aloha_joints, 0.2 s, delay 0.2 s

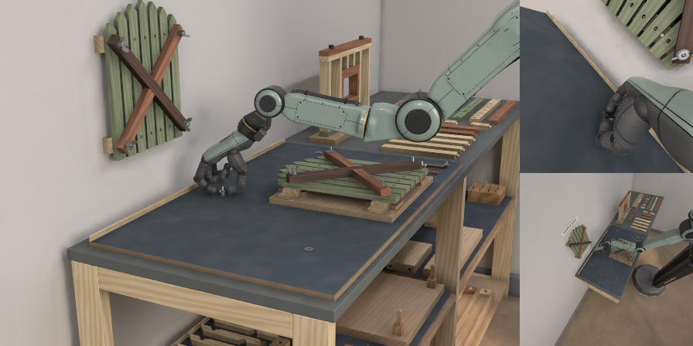R joints -11 37 64 3 -64 -6, 797 171 12, 0 0 -100, 96 28 0, 10, tips 22 35 128, 23 77 130, 8 52 89, -14 48 80. Torso joints 646. Base. Camera -33 1626 580, 43 -86 -29, -90 -44 -2
[-0.193, 0.641, 1.112, 0.059, -1.108, -0.102, 0.09, 0.022, 0.035, 0.128, 0.023, 0.077, 0.130, 0.008, 0.052, 0.089, -0.014, 0.048, 0.080, 0.646, 0.000, 0.000, 0.000]

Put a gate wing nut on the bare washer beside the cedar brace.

[-0.193, 0.640, 1.101, 0.060, -1.095, -0.102, 0.05, 0.022, 0.040, 0.128, 0.024, 0.073, 0.130, 0.008, 0.052, 0.089, -0.014, 0.048, 0.079, 0.645, 0.000, 0.000, 0.000]
